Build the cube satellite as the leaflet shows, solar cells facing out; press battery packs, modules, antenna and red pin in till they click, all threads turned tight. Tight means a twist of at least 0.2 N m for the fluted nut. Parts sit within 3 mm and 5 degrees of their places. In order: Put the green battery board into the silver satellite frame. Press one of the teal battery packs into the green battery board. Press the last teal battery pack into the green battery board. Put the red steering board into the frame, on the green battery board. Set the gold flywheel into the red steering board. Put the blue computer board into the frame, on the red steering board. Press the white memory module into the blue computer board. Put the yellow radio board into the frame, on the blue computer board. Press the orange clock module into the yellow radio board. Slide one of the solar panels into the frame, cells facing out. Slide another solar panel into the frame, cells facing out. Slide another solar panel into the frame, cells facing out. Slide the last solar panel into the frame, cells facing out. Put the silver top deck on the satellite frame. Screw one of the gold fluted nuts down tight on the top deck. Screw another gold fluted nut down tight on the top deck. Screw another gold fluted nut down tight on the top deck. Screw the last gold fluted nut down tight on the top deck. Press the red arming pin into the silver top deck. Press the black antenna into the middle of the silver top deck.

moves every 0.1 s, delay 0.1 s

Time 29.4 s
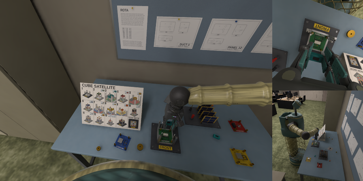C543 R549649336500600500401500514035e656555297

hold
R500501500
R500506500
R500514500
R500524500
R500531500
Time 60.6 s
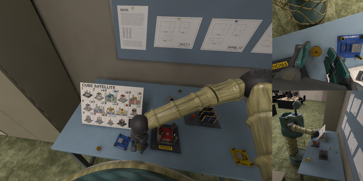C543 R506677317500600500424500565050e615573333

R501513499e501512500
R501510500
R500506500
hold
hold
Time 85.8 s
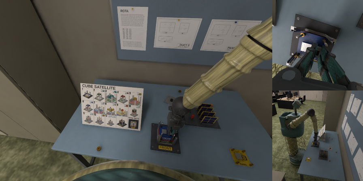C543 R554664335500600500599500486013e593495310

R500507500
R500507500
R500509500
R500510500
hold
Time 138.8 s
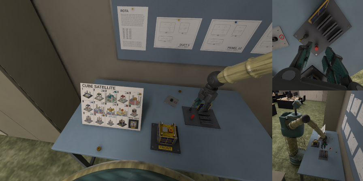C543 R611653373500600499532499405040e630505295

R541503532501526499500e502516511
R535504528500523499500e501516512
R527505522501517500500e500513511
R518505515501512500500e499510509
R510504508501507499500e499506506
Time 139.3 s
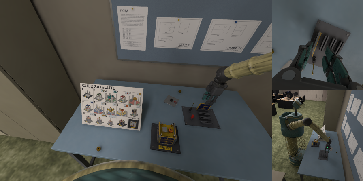C543 R631656388499600500491500400040e632514300

R504502503
R500500501
R499500500
hold
hold
R499507499500500500482
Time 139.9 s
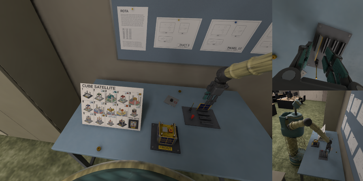C543 R632657389500600500487500401040e632516302

R499513499
R500515500
R500512501
R500506500
hold
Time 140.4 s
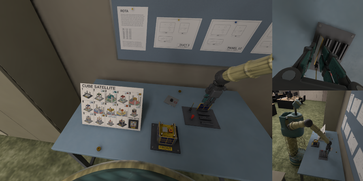C543 R632663389500600500487500401022e632520304

hold
R499500500499501500478
hold
R500500500500500500500
R500499500
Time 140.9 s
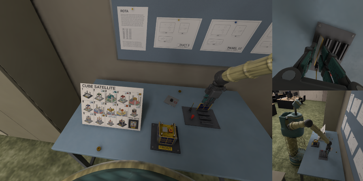C543 R632663389500600499486499401010e632520305

hold
hold
hold
hold
R499486500
R498473499500498500500
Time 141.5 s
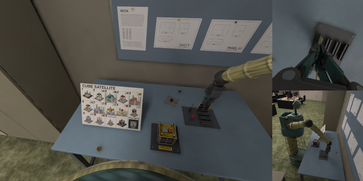C543 R632663389500600500486499401002e632520304

R491466493500490500500
R483468486500480500500
R476475481500471500500
R470484477500464500500e505485481
R468489476500461500500
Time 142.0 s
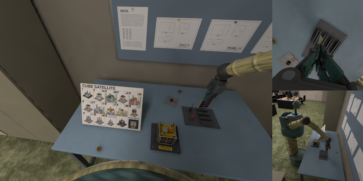C543 R626648384500600500514500401002e634510295

R467490476499462500500
R468491476499462500500
R468492476499461500500
R467492478500461501500
R466492479500462501500
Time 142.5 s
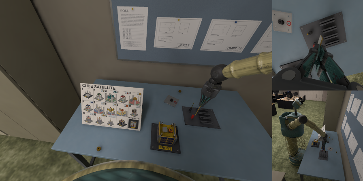C543 R608643370501600500578499437002e638505286

R465492480499462500500e504498494
R464492481499461500500e502499496
R464492483499461501500e503501497
R464491484499461501500
R464491485500462500500
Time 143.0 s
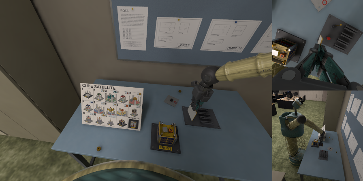C543 R591639361501600500600499500002e640504283

R462492486500462500500
R461492488499461501500
R461493489499462501500
R462493489500462501500
R462493489500462501500
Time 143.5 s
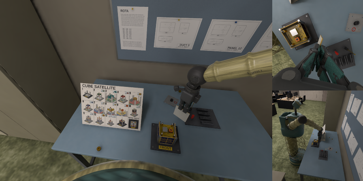C543 R568634352501600500568499573002e639506286

R467495490500468500500
R474497492500475500500
R482499496500482501500
R489501497499489501500
R494502498499494500500
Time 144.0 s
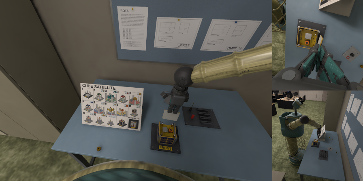C543 R553631348501600501522499598002e635507292

R497502499500497500500
hold
hold
R500500500
hold
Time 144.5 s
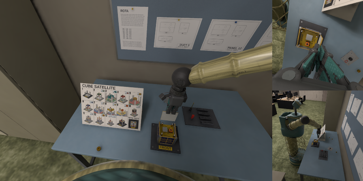C543 R550632347500600500514500599002e634508293

hold
hold
R499504499500500498500
R498508499500500497500
R498509500499500496500
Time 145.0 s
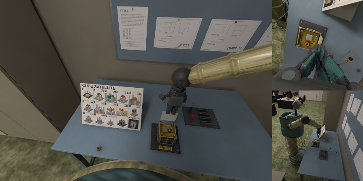C543 R550632347500600500514500599002e633508294

R498508501499500497500
R499507500500500498500
R500507500
R498504500
R497502500
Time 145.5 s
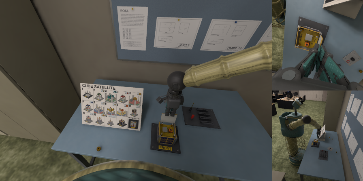C543 R550638347506600499514500599002e629508299

R500502500500500502500
R503503499501500505500
R503504499501500505500
R502504500
hold
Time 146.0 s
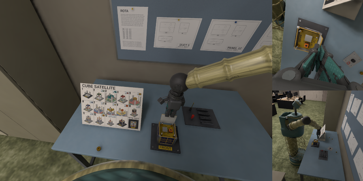C543 R550639347501600500514500599002e632511297

R499500500
hold
hold
R500511500
R499522500
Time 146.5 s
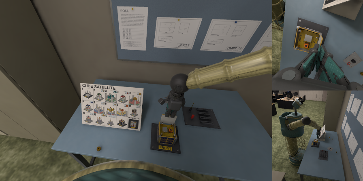C543 R550640347501600500514500599002e633511297

R499530500
R500533500
R500529500
R500521500
R499513500
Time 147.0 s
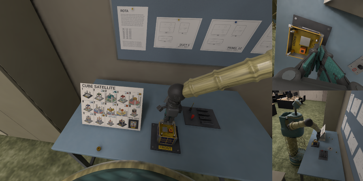C543 R550656347500600500514500599002e630519305

R500508500
R500504500
hold
hold
R500501499
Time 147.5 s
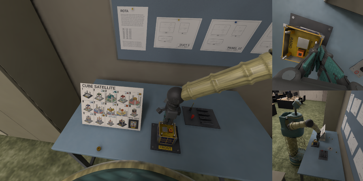C543 R550659347501600500514500599002e630521308

R500501499500500500510
R500500500500500500503
R500498500
R500488499
R501477504
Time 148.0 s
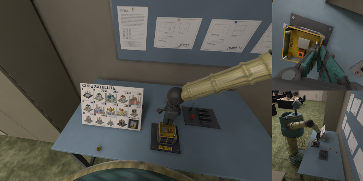C543 R550660347500600500514500599008e630521307

R507482521
R515493539500499500540
R518506547
R519512550500499500500
R518514549
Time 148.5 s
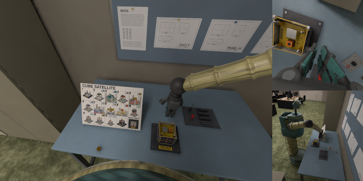C543 R556654361500600500513500599022e632523306

R518514548501499500500
R519515549
R519515549501499500500e493522516
R518515549
R518514549
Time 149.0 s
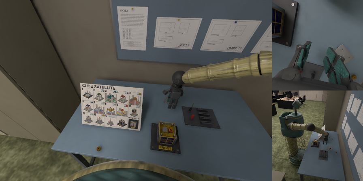C543 R567663388500600499511501599048e631536314

R518515548501499500500
R516515544
R513513537
R510511527
R505507515
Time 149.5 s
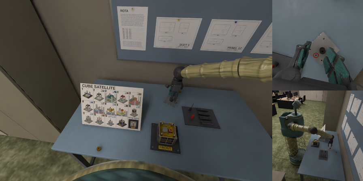C543 R576671412499600499510501599048e626552323

R502505507
R500502503
hold
hold
hold
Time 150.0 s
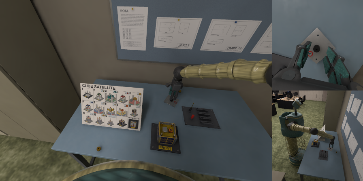C543 R578673417500600500510500599048e625555325

R501507499500499500486
R501515498
R501518498
R501516499
R501512499
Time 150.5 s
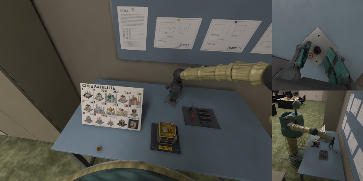C543 R578678416500600500509500600048e625558325

R500509499
R500506499
hold
hold
R499499500501500500466
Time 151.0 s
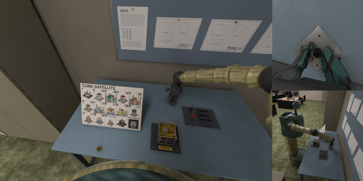C543 R579683416500600500509500600034e625561326

hold
hold
hold
hold
hold
R500489499
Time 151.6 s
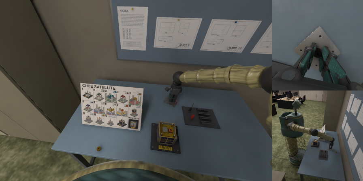C543 R579683416500600501509499600020e625561326

R498477496500502499500
R494467486500506500500e504470491
R490464475499509500500
R488467466499513500500
R486473460499515500500
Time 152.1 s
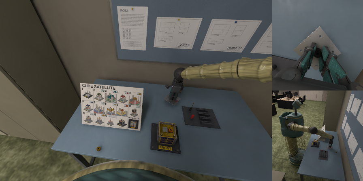C543 R576670410500600501517499598020e627549322

R484478457499516500500
R483481456499517500500
R483482455499518500500
R483482454499518500500e498466484
R483482454499518500500e495466485
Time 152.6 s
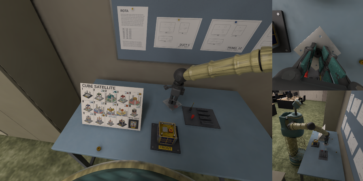C543 R568658387500600501547499588020e630530312

R483483455499517500500e495468484
R483482455499517500500e494469484
R483482455499518500500e493470484
R482483454499518500500e491469484
R482485454499517500500e488470485
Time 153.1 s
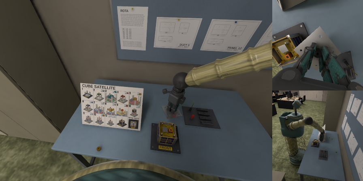C543 R558649362501600501574499567020e626511303

R483488454499518500500e486472486
R484494456499517500500e484476490
R487503466499513500500e483485499
R491511478499509500500e485493506
R495513489
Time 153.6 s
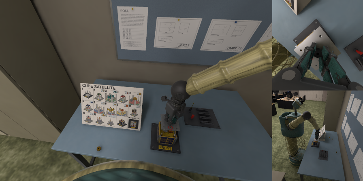C543 R550645339501600501591499542020e618497298

R498511495500502501500
R499507498
R500504499
hold
hold
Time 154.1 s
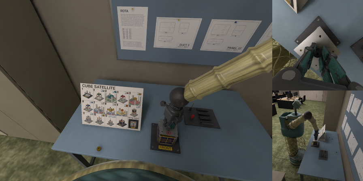C543 R549650336500600500593500538020e615498301

hold
R499503500501497500500
R499507499501495500500
R500509499
R500508500500499500500
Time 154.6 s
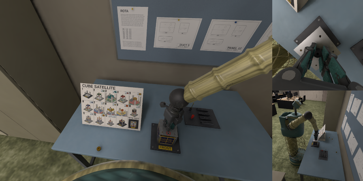C543 R549652335500600501591500541020e614499302

R500508500
R499508500
hold
R500501500
hold
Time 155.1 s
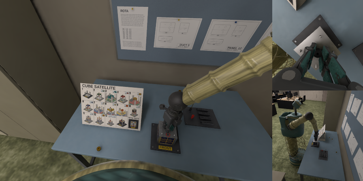C543 R549656335500600501591500542020e613501305

hold
R500501500500500500510
hold
hold
hold
R500493500
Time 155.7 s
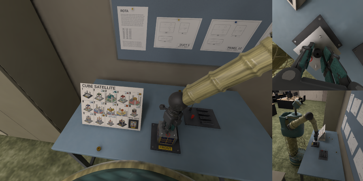C543 R549656335500600501591500542030e613502305

R500482501
R499478512499496500500
R497484531499489500500
R497494547499485500518
R497503553500483500500
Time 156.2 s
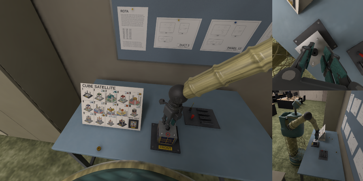C543 R548648342500600500587500549030e617501302

R496508553500482500500
R495509552501482500500
R495510553501483500500
R493511552501482500500e490528524
R489512551501481500500
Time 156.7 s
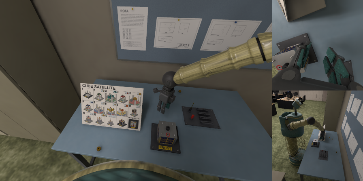C543 R547651368500600500569500573048e618518314

R485511550501481500500
R480511548501480500500
R474513545501479500500
R468513542502479500500
R463512537502480500500
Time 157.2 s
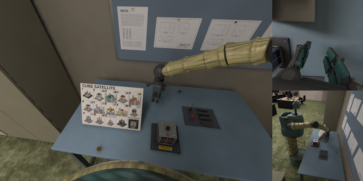C543 R537658398500600499534501594048e609536328

R459512532501480500500
R455512527501480500500e461526521
R452511523502481500500e459521518
R450511519502482500500e459522516
R448510516501482500500e458523514
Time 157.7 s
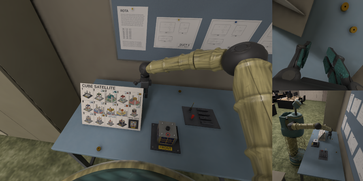C543 R515665415500600499497501600048e589551339

R449510515501483501500e457524513
R449511515501483501500e456523510
R452512514501483500500
R458510512502486500500
R467509509502489500500
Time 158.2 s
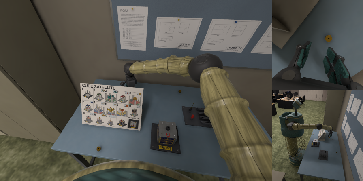C543 R488670424500600499464501593048e565565346

R478508506501493500500
R488506503501496500500
R495503501
R498501500
hold
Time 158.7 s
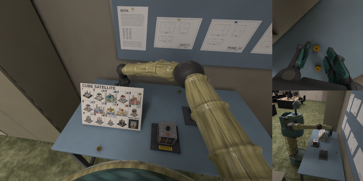C543 R477674427500600500453500588048e555571347

R500500500
hold
R501504500500500500486
R502510499
R502515498
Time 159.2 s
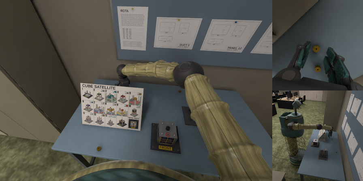C543 R477676427500600500453500588043e555572347

R502515499
R501513499
R500511499
R500507499
R500503500
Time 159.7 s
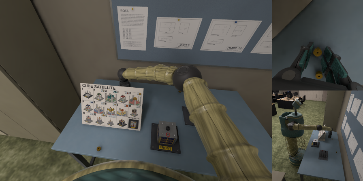C543 R478683426500600500453500588034e555577347

hold
R499500499500500500478
hold
R500499500
hold
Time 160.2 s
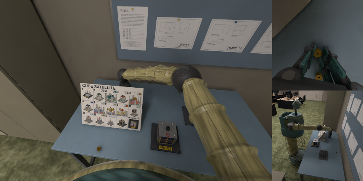C543 R478683426500600500453500588020e554577347

hold
hold
R505491498500498500500
R513483496500495500500
R528480494500490501500
R541483490499485500500
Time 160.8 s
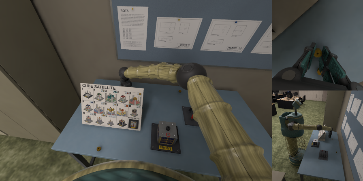C543 R481680425500600501450499586020e559574347

R548485489499483500500e545478494
R548487488499482500500e546482492
R549487488499482500500e547486490
R550488486499482500500
R549487484500482500500
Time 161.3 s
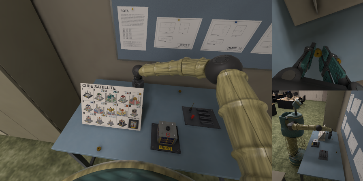C543 R506672419500600501425500566020e584563343

R547487480500480500500
R543486475499479500500
R540485470499479499500
R535485465499478499500
R530485460499478500500
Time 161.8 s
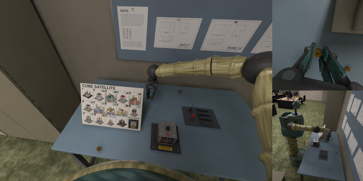C543 R532663405500600501405499530020e610555333

R523486456499478500500
R517486454499479499500e530481476
R510487451499480499500
R505487450499481500500
R503488449499482500500
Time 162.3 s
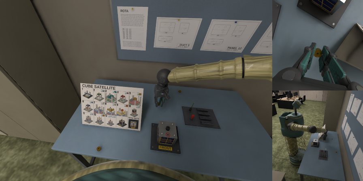C543 R542656383500600501400500494020e629546319

R502488449499482500500
R500489449499482499500
R500490452499483499500
R500493460498486500500
R501497469498489500500
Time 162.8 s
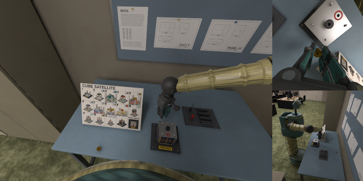C543 R543649353500600501409500458020e639538308

R501501480499493500500
R499503489500496500500
R499504496
R499504499
R500503500
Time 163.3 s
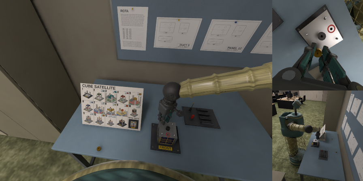C543 R543650345500600500413500450020e642538306

R500501500
hold
hold
R499504500
R499508500
R499509500
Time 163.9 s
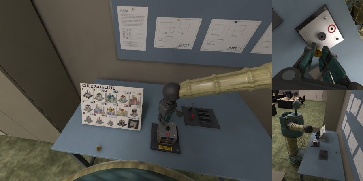C543 R543652345500600500413500450020e642539306

R500507499500502500500
R500504499500514500500
R500501500500528500500
R500500500500539500500
R500500500500547500500e499499500
